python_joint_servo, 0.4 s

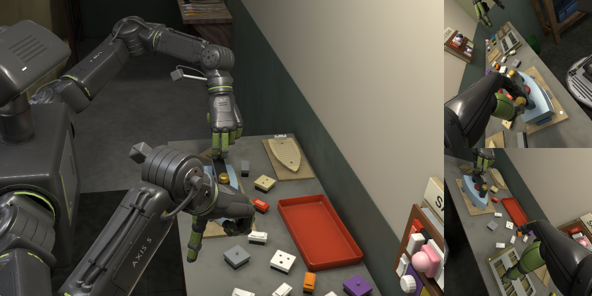R joints 130 76 -91 116 110 -82 12, 377 -274 213, 0 1 -100, 82 57 0, 96, tips 15 -12 123, 23 106 124, 6 106 125, -10 40 66, -21 39 60. L joints 120 46 -108 99 135 -63 -44, 438 116 127, 0 0 -100, -3 100 0, 15, tips 15 -31 125, 24 -61 125, 6 -62 125, -10 -41 57, -21 -41 52. Torso joints 240. Base. Camera 271 -856 782, 15 82 -55, 99 -16 3
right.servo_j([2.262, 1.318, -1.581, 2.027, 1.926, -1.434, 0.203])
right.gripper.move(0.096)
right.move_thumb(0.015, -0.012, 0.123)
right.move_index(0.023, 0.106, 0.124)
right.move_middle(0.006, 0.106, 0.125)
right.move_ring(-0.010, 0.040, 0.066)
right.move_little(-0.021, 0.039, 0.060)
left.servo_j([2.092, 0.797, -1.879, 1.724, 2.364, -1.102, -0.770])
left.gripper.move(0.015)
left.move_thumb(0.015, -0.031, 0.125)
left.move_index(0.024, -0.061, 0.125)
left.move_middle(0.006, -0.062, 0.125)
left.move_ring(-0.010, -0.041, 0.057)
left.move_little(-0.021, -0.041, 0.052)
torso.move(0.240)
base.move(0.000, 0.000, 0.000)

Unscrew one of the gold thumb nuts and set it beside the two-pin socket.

right.servo_j([2.262, 1.318, -1.581, 2.028, 1.925, -1.434, 0.203])
right.move_middle(0.005, 0.106, 0.125)
right.move_ring(-0.010, 0.040, 0.067)
left.servo_j([2.428, 0.800, -2.204, 2.018, 1.972, -0.745, 0.218])
left.gripper.move(0.000)
left.move_thumb(0.017, -0.048, 0.120)
left.move_index(0.022, -0.052, 0.122)
left.move_middle(0.005, -0.055, 0.122)
left.move_ring(-0.011, -0.042, 0.056)
left.move_little(-0.021, -0.042, 0.051)
